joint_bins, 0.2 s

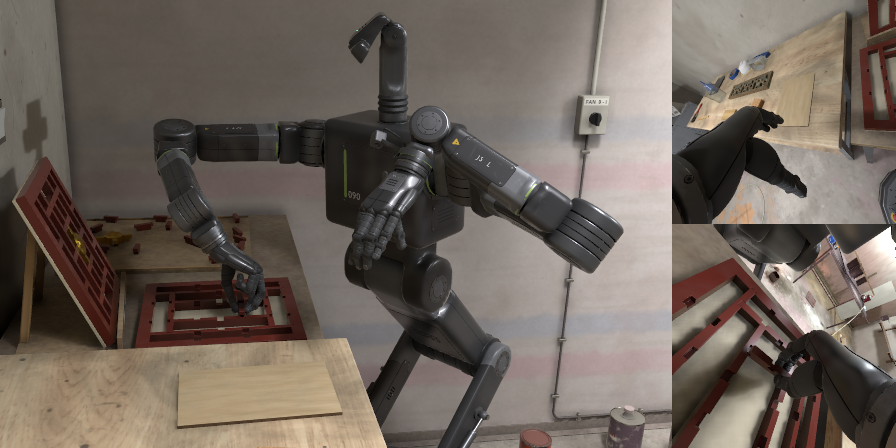R joints 95 36 -105 102 124 -63 -96, 380 -70 886, 16 12 -98, -81 58 -6, 8, tips 15 36 125, 24 59 125, 7 59 125, -10 43 56, -22 42 51. L joints 77 69 -39 142 80 -103 64, 338 255 1081, 0 0 -100, -100 0 0, 96, tips 15 12 123, 21 -106 124, 4 -106 125, -13 -107 122, -28 -104 102. Torso joints 276. Base. Camera 1240 1021 1497, -69 -66 -30, -70 72 2

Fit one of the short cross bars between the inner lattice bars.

126 132 128 133 125 134 127 0 128 128 128 128 128 128 128 128 128 128 128 128 128 128 128 128 128 128 128 128 128 128 255 128 128 128 128 128 128 128 128 128 128 128 128 128 128 128 128 128 128 128
